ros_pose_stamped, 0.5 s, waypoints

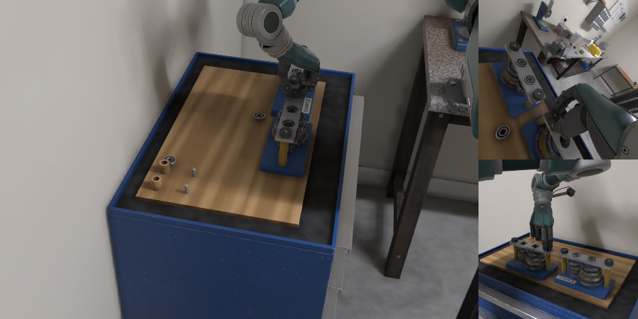R 422 -202 126, -2 -2 -100, -83 -55 3, 21, tips 14 28 125, 24 64 126, 6 64 126, -10 40 65, -22 39 59. Base. Camera 334 950 831, 14 -77 -62, -98 -21 3
pose: {position: {x: 0.4216, y: -0.2021, z: 0.1257}, orientation: {x: 0.880, y: -0.474, z: -0.002, w: 0.015}}
gripper: {position: 0.0213}
thumb: {thumb_x: 0.0144, thumb_y: 0.0276, thumb_z: 0.1248}
index: {index_x: 0.0236, index_y: 0.0637, index_z: 0.1258}
middle: {middle_x: 0.0061, middle_y: 0.0641, middle_z: 0.1257}
ring: {ring_x: -0.0098, ring_y: 0.0397, ring_z: 0.0655}
little: {little_x: -0.0216, little_y: 0.0393, little_z: 0.0591}
base: {forward: 0.0000, left: 0.0000, turn_left: 0.000}

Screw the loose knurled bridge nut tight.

pose: {position: {x: 0.4213, y: -0.2027, z: 0.1237}, orientation: {x: 0.540, y: -0.842, z: -0.007, w: 0.008}}
gripper: {position: 0.0043}
thumb: {thumb_x: 0.0163, thumb_y: 0.0418, thumb_z: 0.1204}
index: {index_x: 0.0226, index_y: 0.0564, index_z: 0.1236}
middle: {middle_x: 0.0062, middle_y: 0.0571, middle_z: 0.1231}
ring: {ring_x: -0.0097, ring_y: 0.0397, ring_z: 0.0603}
little: {little_x: -0.0201, little_y: 0.0394, little_z: 0.0550}
